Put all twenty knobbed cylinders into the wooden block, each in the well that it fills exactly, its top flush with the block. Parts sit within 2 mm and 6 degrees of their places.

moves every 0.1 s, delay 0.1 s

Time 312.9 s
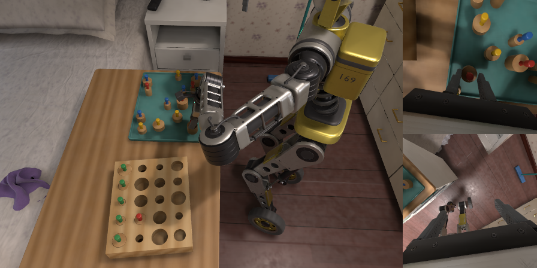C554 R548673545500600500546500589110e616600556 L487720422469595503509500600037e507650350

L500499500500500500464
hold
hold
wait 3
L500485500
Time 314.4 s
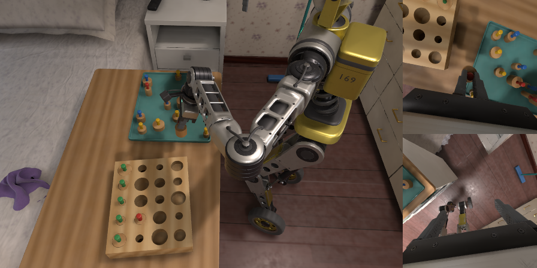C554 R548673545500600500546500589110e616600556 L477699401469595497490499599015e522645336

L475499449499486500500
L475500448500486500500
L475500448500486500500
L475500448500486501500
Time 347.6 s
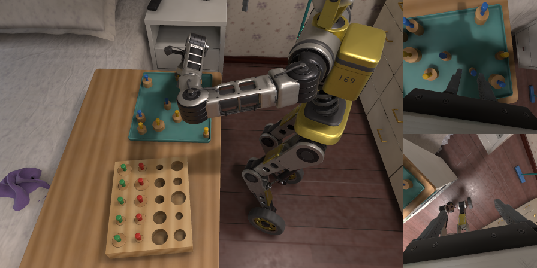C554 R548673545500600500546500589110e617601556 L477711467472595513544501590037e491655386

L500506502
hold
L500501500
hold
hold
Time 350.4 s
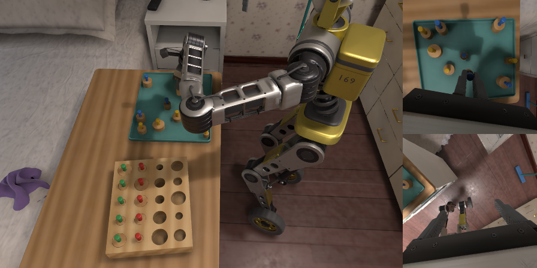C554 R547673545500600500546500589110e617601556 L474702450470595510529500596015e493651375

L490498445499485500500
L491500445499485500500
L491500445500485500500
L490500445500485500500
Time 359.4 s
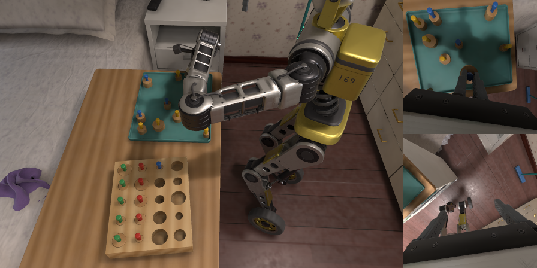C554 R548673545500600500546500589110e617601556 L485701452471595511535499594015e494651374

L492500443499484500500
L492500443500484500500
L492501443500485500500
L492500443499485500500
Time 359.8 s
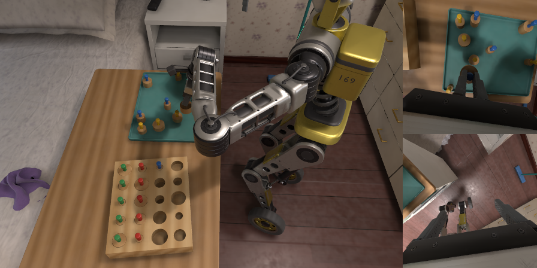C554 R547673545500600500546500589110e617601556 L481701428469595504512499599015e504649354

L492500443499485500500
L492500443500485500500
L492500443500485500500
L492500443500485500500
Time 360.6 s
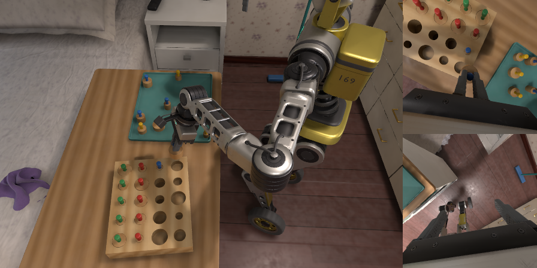C554 R548673545500600500546500589110e617601556 L474701379471595490469500595015e536644329

L493499443500485500500
L493500444500485500500
L493500444499485500500
L493500443499485500500
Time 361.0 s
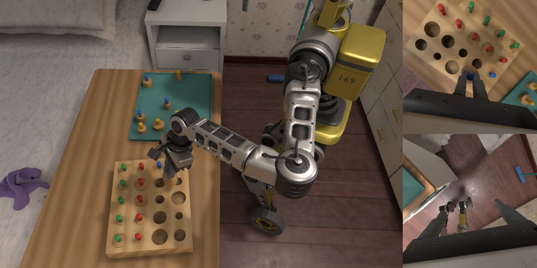C554 R548673545500600500546500589110e617600556 L471701355474595485448499586015e546643325

L492500443500485500500
L493501443500485500500e503503499
L494503446499486500500
L494507455499488501500
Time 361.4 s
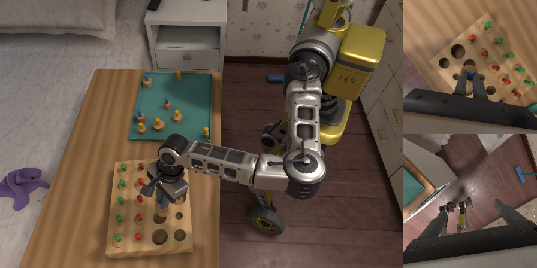C554 R548673545500600500546500589110e617600556 L468701331478595479431500572015e549642325

L495512467499491500500
L498511482500495500500
L499507494
L500504500
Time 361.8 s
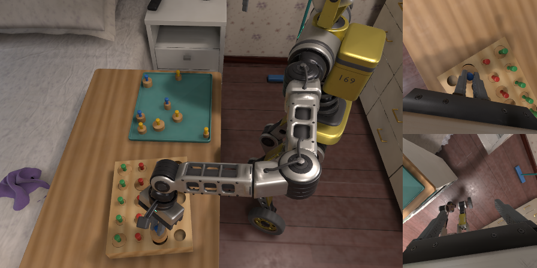C554 R547673545500600500546500589110e617600556 L466705316481595476422500562015e548643325

hold
hold
hold
L499504501
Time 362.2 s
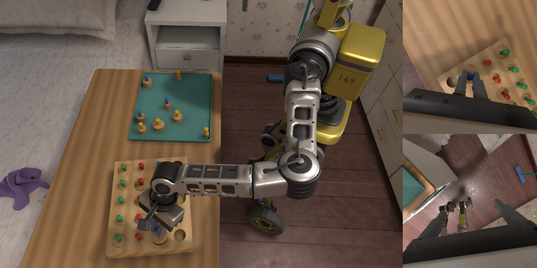C554 R547673545500600500546500589110e617600556 L466706316481595476422500562015e548643325

L499508502
L499510501
L499511501
L500515500
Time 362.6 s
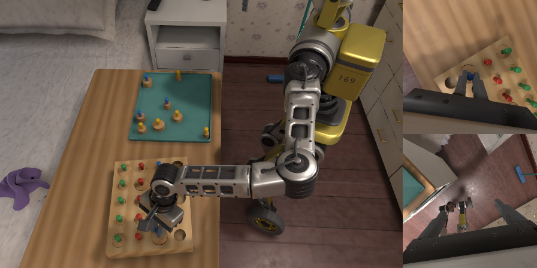C554 R547673545500600500546500589110e617600556 L465709316481595476422500562015e547643325

L500518500
L500515500
L500509500
hold
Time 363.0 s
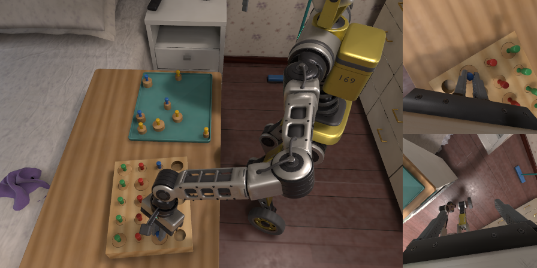C554 R547673545500600500546500589110e617600556 L465716316481595476422500562015e545643326

hold
hold
L500502500500500500522
hold
L500502500
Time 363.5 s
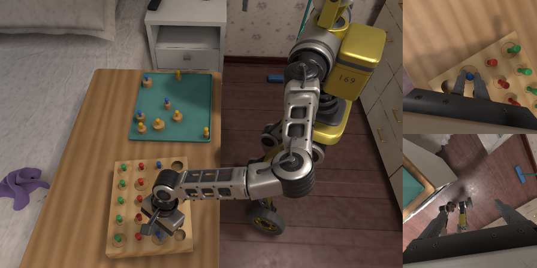C554 R548673545500600500546500589110e617600556 L466716316481595476421500562034e545643326

hold
L500493502
L500480503500501500500
L499475514500504500500e506503498
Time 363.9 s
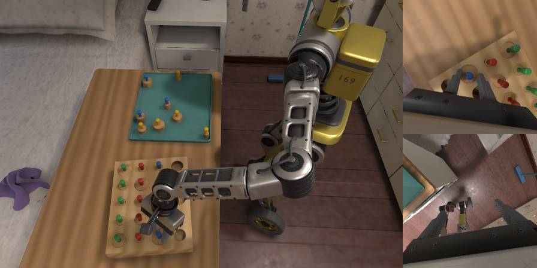C554 R547673545500600500546500589110e617600556 L465714317481595476422500562037e545643326

L498481534500508500500
L497489549500512500500
L498494554500513500500
L498498554500514499500
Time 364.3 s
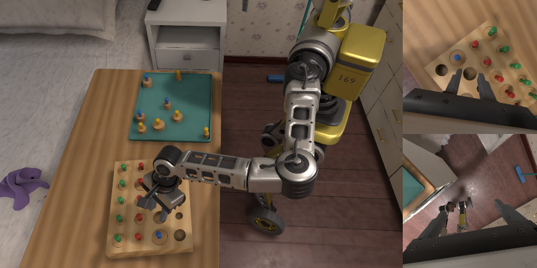C554 R547673545500600500546500589110e617601556 L465707332477595479431500572037e546643325

L497500554500514499500
L497500555500513500500
L498499555500513500500
L498500555500514500500
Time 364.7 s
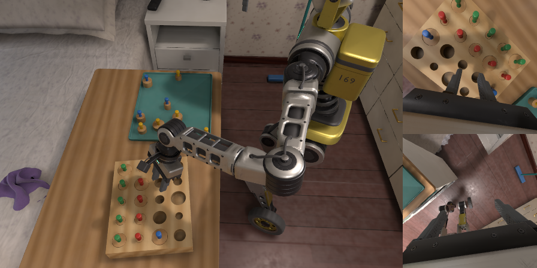C554 R547673545500600500546500589110e617600556 L464706355474595483446500584037e540643327

L497501554500514500500
L497500554501514500500
L498500555501513500500
L498500555500513500500
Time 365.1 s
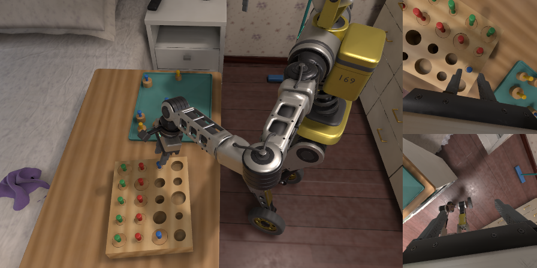C554 R547673545500600500546500589110e617600556 L463707378471595489464500593037e530645332

L498500555500514500500
L498500554500514500500e468504523
L498500554500514500500e469503526
L497500554500513500500e469504530
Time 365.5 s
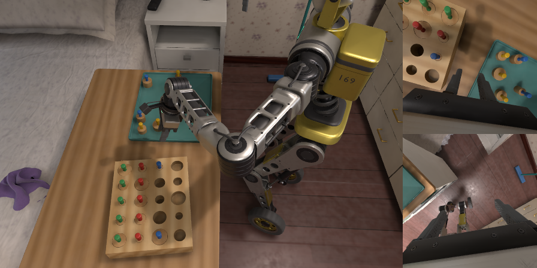C554 R547673545500600500546500589110e617600556 L462707402469595495484500599037e516648341

L498501555501513500500e471503531
L498500555501514500500
L498500554500514500500
L499501554500514500500
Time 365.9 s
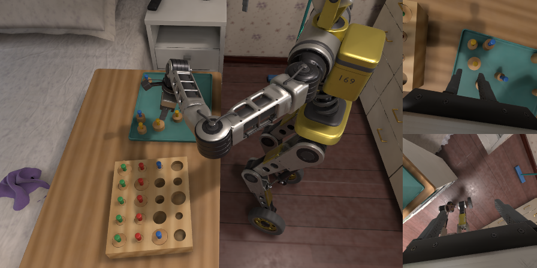C554 R548673545500600500546500589110e617601556 L461707425469595501504500600037e504649354

L499503555500513500500
L499507549500512500500
L499513539501510500500
L499515524501507500500
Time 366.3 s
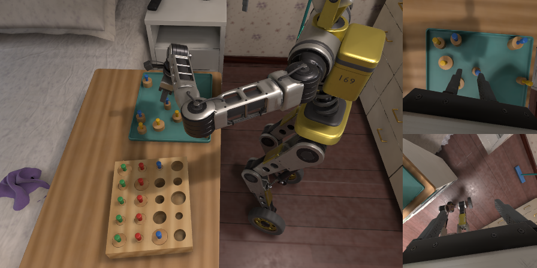C554 R547673545500600500546500589110e617601556 L461709447470595506522501597037e495651371

L499512510
L500506502
hold
L500501500
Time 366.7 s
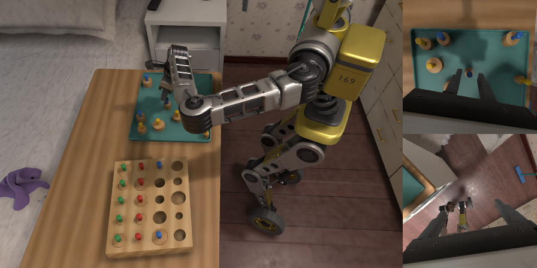C554 R547673545500600500546500589110e617601556 L461713451470595508526500596037e493653377

hold
hold
hold
L501511500
L501521500
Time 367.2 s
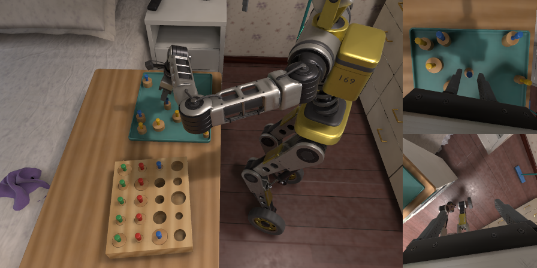C554 R548673545500600500546500589110e617601556 L461713451470595508526500596037e493654377

L501522500
L500513501
L500506501
hold
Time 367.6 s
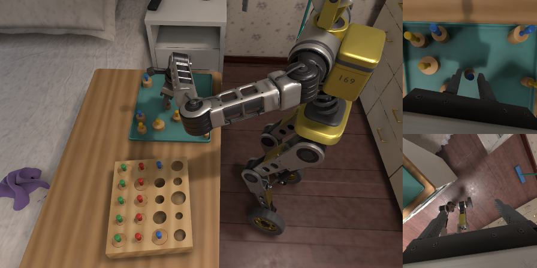C554 R547673545500600500546500589110e617601556 L461721451470595508526500596037e493657377

hold
hold
L500500500500500500464
hold
hold
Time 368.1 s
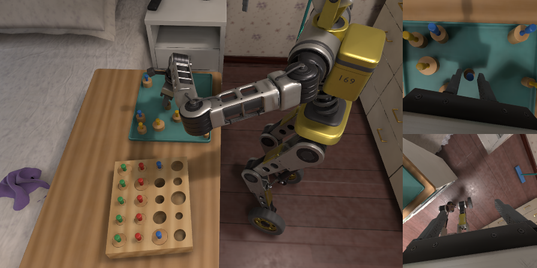C554 R548673545500600500546500589110e617601556 L461721451470595508526500596025e493657377

hold
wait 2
L500486499
L500470498500499500500
L500458490500497500500
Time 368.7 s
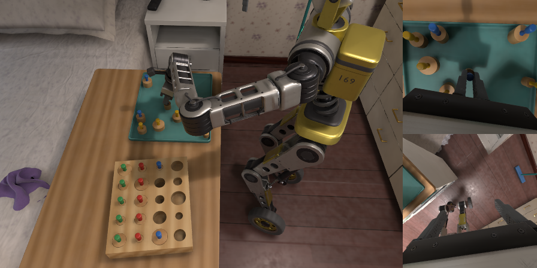C554 R547673545500600500546500589110e617601556 L461720451470595508526500596015e493656377

L501456478500494500500
L501463464500491500500
L501474453500488500500
L500485446499486500500
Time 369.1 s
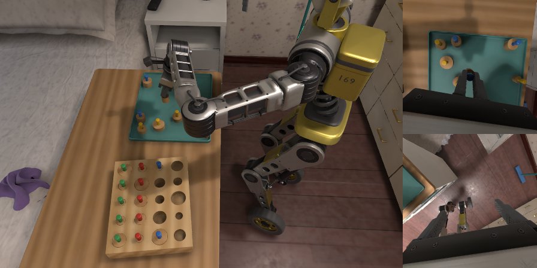C554 R548673545500600500546500589110e617601556 L461702442469595506518500598015e496649369

L501491444499486499500
L501496444500486499500
L501498444500485500500
L501500443500485500500
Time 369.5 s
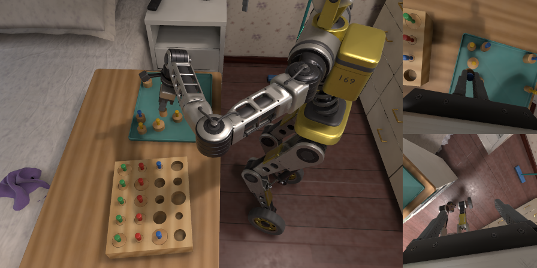C554 R548673545500600500546500589110e617601556 L461697419469595500498500600015e505647352

L501500443499485500500
L502500443499485500500
L502500444500485500500
L501500443500486500500
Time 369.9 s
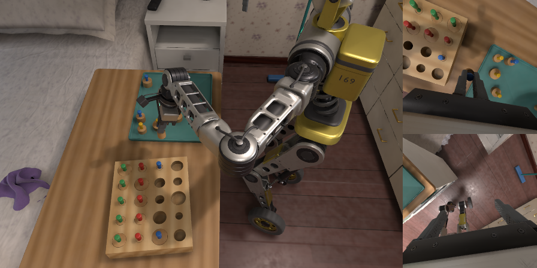C554 R548673545500600500546500589110e617601556 L462697395470595493476500597015e519646339

L501500443500486500500
L501501443500485500500
L502502444499485500500
L502504444499485500500e524499489
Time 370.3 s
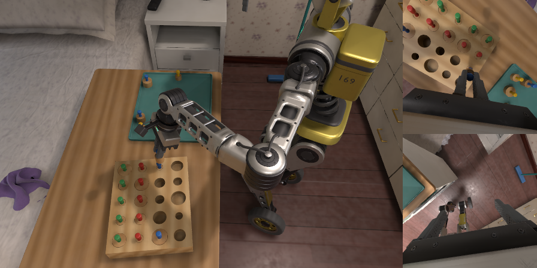C554 R548673545500600500546500589110e617601556 L462698371472595487456499590015e532645330

L502507446500486500500e521501491
L501514457500489500500
L501520471500493500500
L500518486499496500500
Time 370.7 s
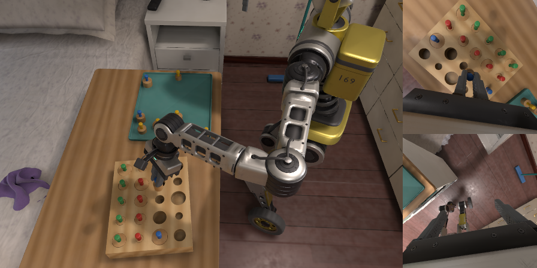C554 R548673545500600500546500589110e617601556 L463701349475595482439499579015e541644327

L500510495
L500504500
hold
hold
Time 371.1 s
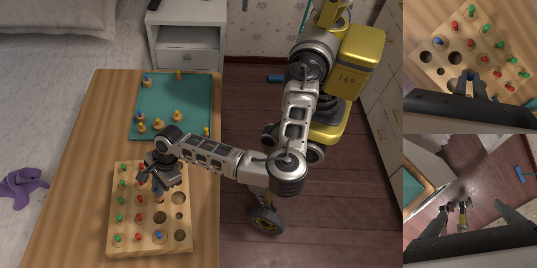C554 R548673545500600500546500589110e617601556 L463706345476595480436500577015e542644327

L500505500
L500509500
L500511500
L500511500
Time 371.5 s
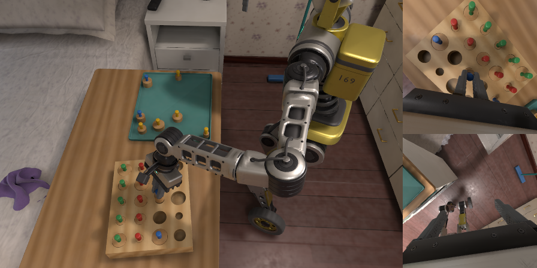C554 R548673545500600500546500589110e617601556 L463709345476595480436500577015e541644327

L500515500
L500518500
L500515500
L500509500
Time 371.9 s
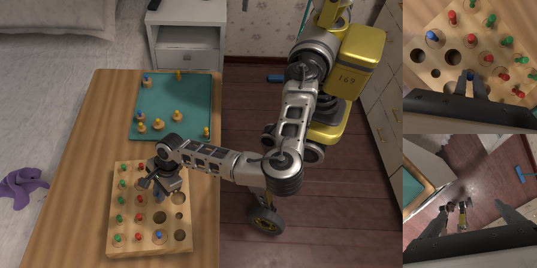C554 R547673545500600500546500589110e617601556 L463715345476595480436500577015e540644327

L500504500
hold
hold
L500503500501500500522
hold
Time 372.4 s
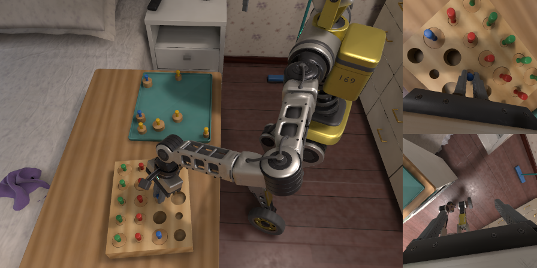C554 R548673545500600500546500589110e617601556 L463716345476595480436500577015e539644327

L500501500500500500500
hold
L500492502
L499479504500501500500
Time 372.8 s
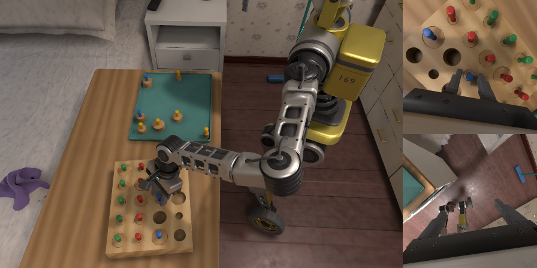C554 R548673545500600500546500589110e617601556 L463717345476595480436500577037e539644327

L495475516500504500500
L489481535500509500500
L484490549500512499500
L482495555500513499500
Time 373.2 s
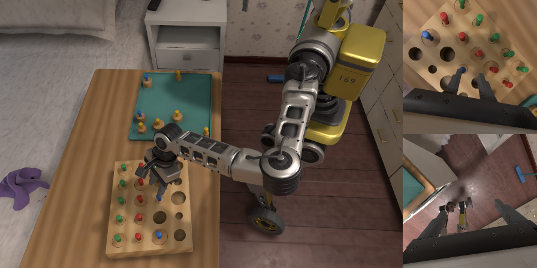C554 R548673545500600500546500589110e617601556 L461709352474595482441500581037e537644328

L482498555500513500500
L483499555500514501500
L483499554500514500500
L483500555500513500500e466502525
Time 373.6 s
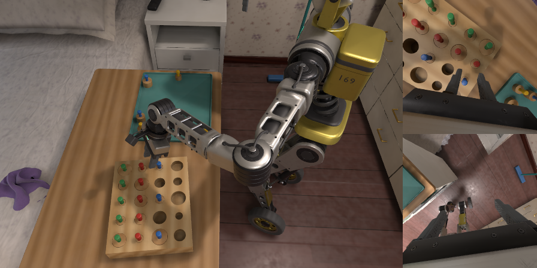C554 R548673545500600500546500589110e617601556 L454707376472595487458500591037e523647336

L483500555500513500500e466500529
L483500555500513500500
L484500555501513500500
L484500555501514500500
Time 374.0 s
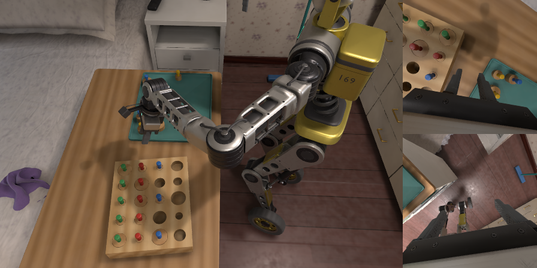C554 R548673545500600500546500589110e617600556 L446707399470595492477501597037e509648348

L484501554500514500500
L484503555500513501500
L485507550500512501500
L488513540500510500500
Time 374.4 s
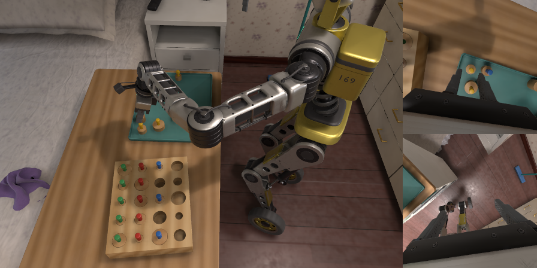C554 R547673545500600500546500589110e617600556 L440708423469595499497500600037e498649364

L492514525500507500500
L496510511
L499506502
hold
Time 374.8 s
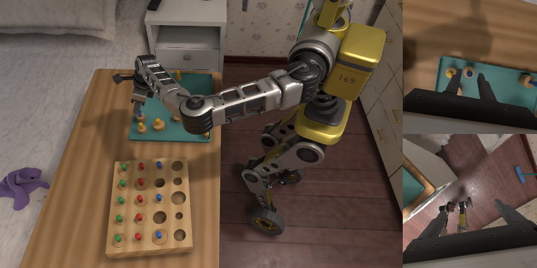C554 R547673545500600500546500589110e617600556 L436712435469595502507501600037e494652375

hold
L500500500
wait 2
L500511500
L500521501
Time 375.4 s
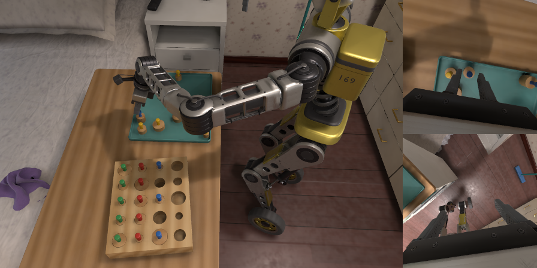C554 R548673545500600500546500589110e617600556 L436713434469595502507500600037e494652375

L500521501
L500513501
L500506500
hold
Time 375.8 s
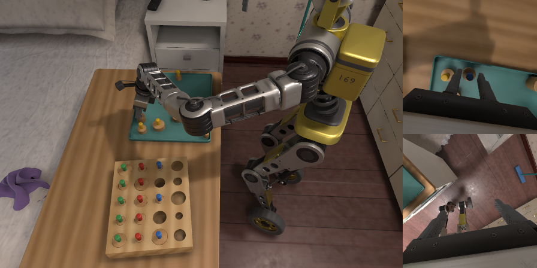C554 R547673545500600500546500589110e617600556 L436721435469595502507500600037e494655376

hold
hold
L500500500501500500464
hold
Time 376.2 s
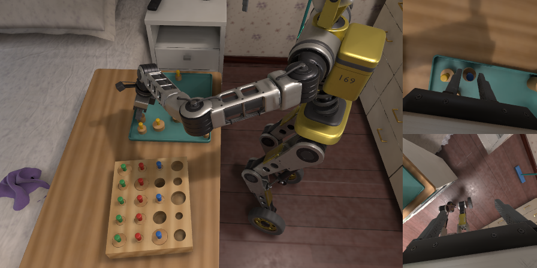C554 R548673545500600500546500589110e617600556 L436721435469595502507500600032e494655376

L500500500500500500500
hold
hold
hold
L500484500
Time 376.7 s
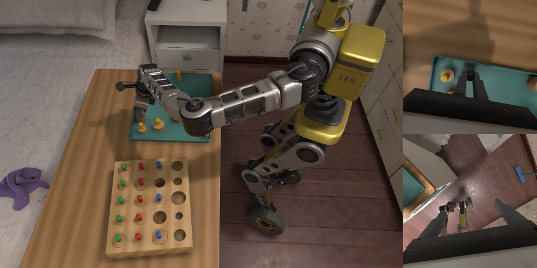C554 R548673545500600500546500589110e617600556 L436721435469595502507500600015e494655376

L500468500
L501454498
L503451493500498500500
L508460476500494500500
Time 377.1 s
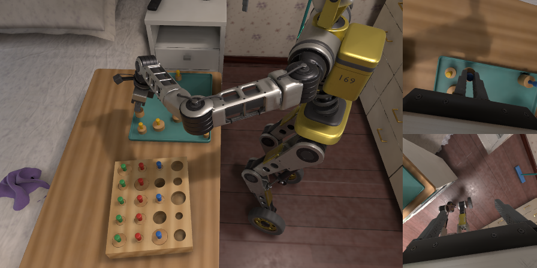C554 R548673545500600500546500589110e617600556 L436710434469595502507500600015e494651374

L514476458500490500500e514487465
L518490447500487499500
L519497445500486499500
L519500445500487500500
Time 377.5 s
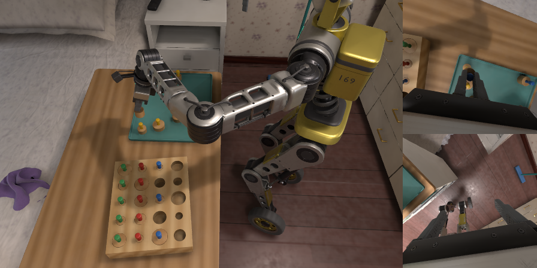C554 R548673545500600500546500589110e617601556 L441698419469595499494500600015e499646361

L519501445499487500500
L519500444499486499500
L519500445500486499500
L519500445500487500500
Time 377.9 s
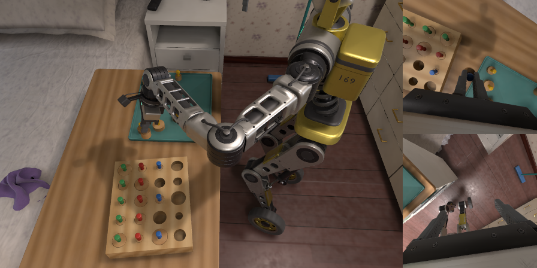C554 R548673545500600500546500589110e617601556 L449698396470595492474500597015e512646345

L519501445500487500500
L519503445500487500500
L518506448500487500500
L514515459499490500500
